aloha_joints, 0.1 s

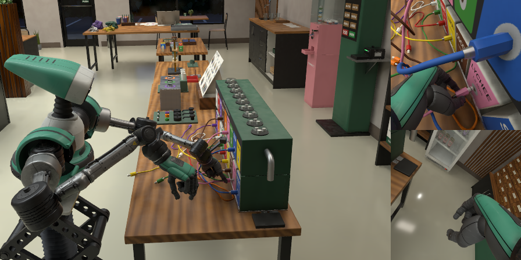R joints 99 83 -70 123 73 -83 48, 475 -328 263, 1 0 -100, 99 -17 1, 14, tips 15 27 124, 15 67 125, 7 43 74, -10 40 66, -21 39 59. L joints 75 23 -73 78 31 -97 152, 648 143 59, 50 -18 -85, 1 -98 21, 4, tips 20 -32 124, 16 -57 125, 7 -45 63, -10 -43 56, -22 -42 50. Torso joints 226. Base. Camera 469 -1383 875, 4 93 -36, 100 -5 -2
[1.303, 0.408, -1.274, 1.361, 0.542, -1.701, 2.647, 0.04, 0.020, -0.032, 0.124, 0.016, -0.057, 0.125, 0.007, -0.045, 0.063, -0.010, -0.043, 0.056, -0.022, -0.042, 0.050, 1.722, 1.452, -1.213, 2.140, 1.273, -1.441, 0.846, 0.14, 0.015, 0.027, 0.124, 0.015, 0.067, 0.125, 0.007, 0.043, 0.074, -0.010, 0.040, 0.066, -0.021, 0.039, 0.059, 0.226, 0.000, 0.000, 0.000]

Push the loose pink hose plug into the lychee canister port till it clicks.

[1.293, 0.424, -1.272, 1.398, 0.541, -1.715, 2.659, 0.00, 0.019, -0.050, 0.118, 0.020, -0.037, 0.117, 0.007, -0.045, 0.063, -0.011, -0.043, 0.056, -0.021, -0.042, 0.051, 1.722, 1.453, -1.213, 2.141, 1.273, -1.441, 0.846, 0.14, 0.015, 0.026, 0.124, 0.015, 0.067, 0.125, 0.006, 0.043, 0.073, -0.010, 0.040, 0.066, -0.021, 0.039, 0.060, 0.226, 0.000, 0.000, 0.000]
